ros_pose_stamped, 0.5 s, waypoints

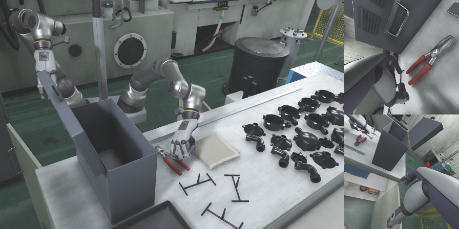R 395 -212 186, 0 0 -100, 100 0 0, 106, tips 16 -12 136, 28 115 137, 5 116 138, -18 116 134. L 754 241 43, 44 20 -87, -57 81 -10, 8, tips 17 -30 113, 25 -72 114, 6 -36 99, -11 -31 88. Camera 1432 -78 764, -77 28 -57, 29 95 8
right_pose: {position: {x: 0.3947, y: -0.2118, z: 0.1856}, orientation: {x: 0.707, y: 0.707, z: 0.000, w: 0.000}}
right_gripper: {position: 0.1056}
right_thumb: {thumb_x: 0.0164, thumb_y: -0.0122, thumb_z: 0.1357}
right_index: {index_x: 0.0284, index_y: 0.1147, index_z: 0.1373}
right_middle: {middle_x: 0.0055, middle_y: 0.1158, middle_z: 0.1379}
right_ring: {ring_x: -0.0176, ring_y: 0.1158, ring_z: 0.1339}
left_pose: {position: {x: 0.7540, y: 0.2409, z: 0.0431}, orientation: {x: -0.305, y: 0.919, z: 0.026, w: 0.250}}
left_gripper: {position: 0.0077}
left_thumb: {thumb_x: 0.0174, thumb_y: -0.0297, thumb_z: 0.1126}
left_index: {index_x: 0.0250, index_y: -0.0717, index_z: 0.1143}
left_middle: {middle_x: 0.0055, middle_y: -0.0363, middle_z: 0.0987}
left_ring: {ring_x: -0.0109, ring_y: -0.0307, ring_z: 0.0877}

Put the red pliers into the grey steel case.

right_pose: {position: {x: 0.3946, y: -0.2120, z: 0.1856}, orientation: {x: 0.707, y: 0.707, z: 0.000, w: 0.000}}
left_pose: {position: {x: 0.7642, y: 0.2451, z: -0.0027}, orientation: {x: -0.303, y: 0.920, z: 0.026, w: 0.247}}
left_thumb: {thumb_x: 0.0175, thumb_y: -0.0298, thumb_z: 0.1126}
left_index: {index_x: 0.0248, index_y: -0.0718, index_z: 0.1144}
left_middle: {middle_x: 0.0055, middle_y: -0.0364, middle_z: 0.0980}
left_ring: {ring_x: -0.0109, ring_y: -0.0308, ring_z: 0.0878}
